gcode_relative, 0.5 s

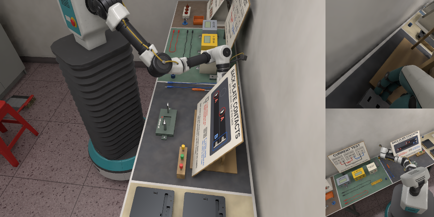R 309 -655 53, 5 -5 -100, -65 -76 1, 31, tips 15 25 124, 23 72 125, 6 69 125, -10 40 59, -21 39 53. Base. Camera -496 -1104 877, 45 54 -71, 73 -68 -5

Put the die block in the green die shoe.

G91 G1 X30.3 Y16.0 Z2.4 A-0.2 B-0.2 C0.3 S16.2
M100 (ring) 0.1 0.5 -1.0
M100 (little) -0.5 1.1 -1.1
